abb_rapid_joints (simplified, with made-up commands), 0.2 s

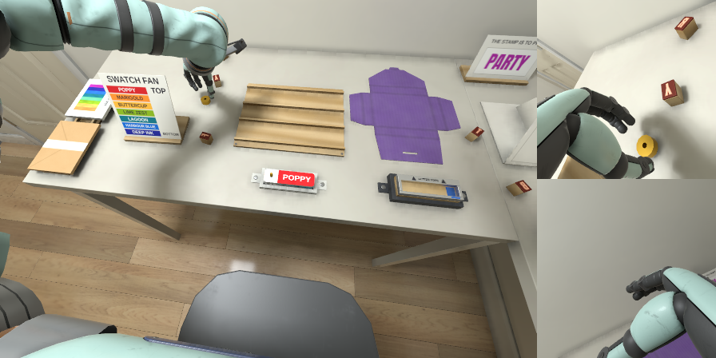R joints 87 85 -38 143 -156 93 -60, 488 -148 352, 58 70 -42, 78 -62 3, 81, tips 13 -10 103, 18 89 104, 3 90 105. L joints 109 53 -108 88 98 -92 147, 623 252 44, -1 0 -100, -56 -83 0, 40, tips 13 -13 105, 20 -66 105, 5 -66 105. Torso joints 166. Base. Camera 183 10 458, 44 9 -90, 13 -99 -3
T_ROB_R: MoveAbsJ [87.2,84.7,-37.5,143.3,-155.8,92.8,-59.8], v10, fine, tool0;
T_ROB_R: g_MoveTo 80.6;
T_ROB_R: Set_thumb [12.6,-10.3,103.3];
T_ROB_R: Set_index [17.8,89.0,104.3];
T_ROB_R: Set_middle [3.4,89.6,105.3];
T_ROB_L: MoveAbsJ [108.6,53.4,-108.3,88.0,97.9,-92.1,146.8], v10, fine, tool0;
T_ROB_L: g_MoveTo 40.2;
T_ROB_L: Set_thumb [12.8,-12.8,104.6];
T_ROB_L: Set_index [19.7,-65.6,105.3];
T_ROB_L: Set_middle [5.2,-65.6,105.2];
Set_torso [165.7];
Set_base [0.0,0.0,0.0];

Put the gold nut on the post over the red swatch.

T_ROB_R: MoveAbsJ [87.2,84.7,-37.4,143.4,-155.7,92.7,-59.7], v10, fine, tool0;
T_ROB_L: MoveAbsJ [106.9,53.1,-108.7,87.2,96.2,-90.8,147.3], v100, fine, tool0;
T_ROB_L: g_MoveTo 40.7;
T_ROB_L: Set_thumb [12.7,-12.6,104.5];
T_ROB_L: Set_index [19.6,-65.5,105.3];
T_ROB_L: Set_middle [5.2,-65.1,105.2];
Set_base [0.1,0.0,0.0];
